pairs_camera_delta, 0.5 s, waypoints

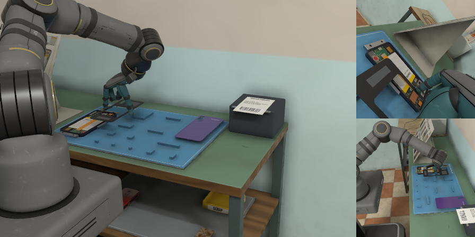R -165 -27 1194, 3 90 43, -89 -17 43, 49, tips 12 -3 105, 13 81 106, 6 37 54. Base. Camera 1278, -3 -93 -36

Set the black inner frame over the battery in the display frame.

position x=-83 y=+7 z=+7 rotation rx=+1.9 ry=-0.4 rz=-0.7 grip=-15 thumb thumb_x=+0 thumb_y=+6 thumb_z=+1 index index_x=+0 index_y=-5 index_z=+1 middle middle_x=+0 middle_y=+0 middle_z=+0 | base forward=+0 left=+0 turn_left=+0.0
